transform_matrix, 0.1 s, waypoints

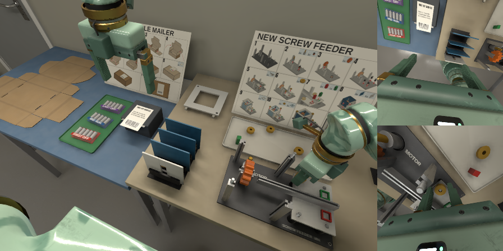R 451 -165 917, 0 0 -100, 88 -47 0, 35. L 394 293 1134, 0 0 -100, 0 -100 0, 110. Base. Camera 133 31 1383, 59 26 -76, 39 -92 0
right matrix: 0.473 0.881 0.002 0.451 0.881 -0.473 0.002 -0.165 0.003 0.001 -1.000 0.917; gripper: 0.035
left matrix: 1.000 0.001 -0.001 0.394 0.001 -1.000 0.000 0.293 -0.001 0.000 -1.000 1.134; gripper: 0.110
base: 0.000 0.000 0.000

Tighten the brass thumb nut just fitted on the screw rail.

right matrix: -0.359 0.934 -0.001 0.451 0.934 0.359 0.001 -0.165 0.001 -0.001 -1.000 0.917
left matrix: 1.000 0.001 0.000 0.394 0.001 -1.000 0.000 0.293 0.000 0.000 -1.000 1.134
base: 0.001 0.000 -0.001
